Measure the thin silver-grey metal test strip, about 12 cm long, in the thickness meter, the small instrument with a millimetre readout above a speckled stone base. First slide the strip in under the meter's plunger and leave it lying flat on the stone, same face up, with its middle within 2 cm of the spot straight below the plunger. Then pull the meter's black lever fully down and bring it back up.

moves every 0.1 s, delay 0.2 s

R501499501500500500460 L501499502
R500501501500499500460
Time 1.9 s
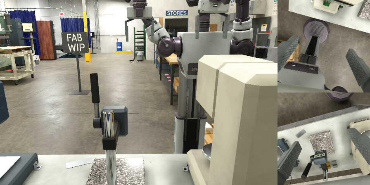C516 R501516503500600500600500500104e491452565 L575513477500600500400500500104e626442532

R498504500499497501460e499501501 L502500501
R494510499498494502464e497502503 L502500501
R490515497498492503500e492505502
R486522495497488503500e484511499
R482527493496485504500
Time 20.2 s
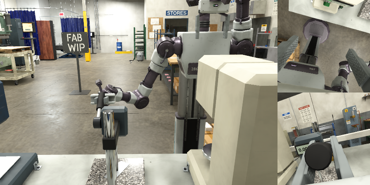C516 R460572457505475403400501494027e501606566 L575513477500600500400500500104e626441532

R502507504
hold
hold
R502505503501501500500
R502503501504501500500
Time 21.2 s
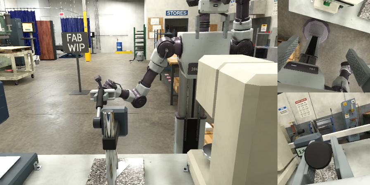C516 R459568454505492400400503495027e492602566 L575513477500600500400500500104e626442532

R502491490520500501500
R502492488520499501500
R502492487521499501500
R503493487520499501500
R503494486520498501500
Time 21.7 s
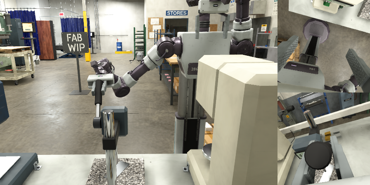C516 R459563447504525403400505497027e472586563 L575513477500600500400500500104e626442532

R503495486520498501500
R503496485520498501500
R503497486519498501500
R502498488517499501500
R501499492513499501500
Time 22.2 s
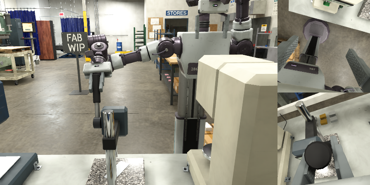C516 R460559438505560420400506498027e450539548 L575513478500600500400500500104e626441532

R501500496508499501533
R501500500505499501500
R501499501503499501500
R501498501
hold
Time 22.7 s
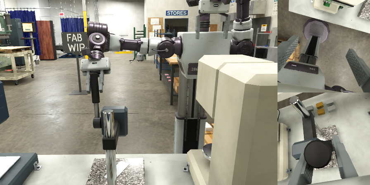C516 R460559434505571430400506499038e450518545 L575513477500600500400500500104e626441532

R502499502500500500500
hold
hold
R501498507
R501496515
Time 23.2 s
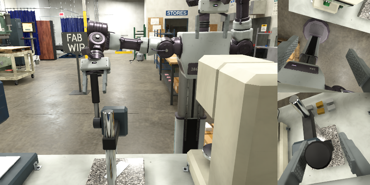C516 R460559434505572430400506499060e450515544 L575513477500600500400500500104e627441532

R501488524
R502480532
R502468528
R502455519
R503448511
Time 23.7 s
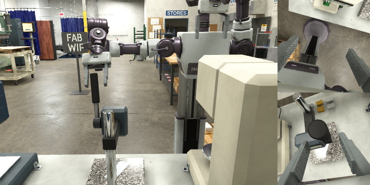C516 R459551446505571430400506499060e449527547 L575513477500600500400500500104e627441532

R503445506e506444508
R502452504e509446509
R501462505e509459509
R500478504e506477505
R500491502
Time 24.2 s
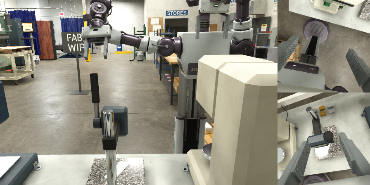C516 R460526449505572431400505499060e452502551 L575513477500600500400500500104e627441532

hold
hold
R502499501
hold
hold
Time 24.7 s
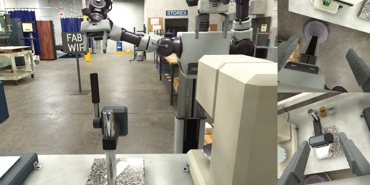C516 R459524449505572430400506499060e453500551 L575513477500600500400500500104e626441532

R502498503
hold
hold
hold
hold
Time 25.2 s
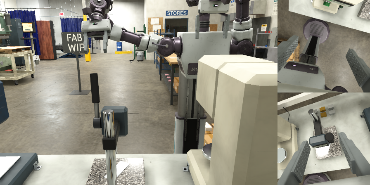C516 R460524449505572430400506499060e453500551 L575513477500600500400500500104e626441532

hold
hold
hold
hold
hold
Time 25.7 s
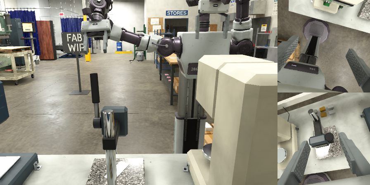C516 R460524449505572430400506499060e453500551 L575513477500600500400500500104e627441532

hold
hold
hold
hold
hold
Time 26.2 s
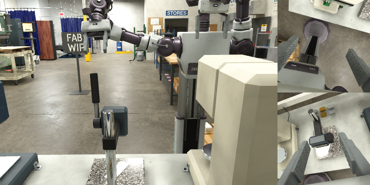C516 R460524449505572430400506499060e453500551 L575513477500600500400500500104e626441532

done
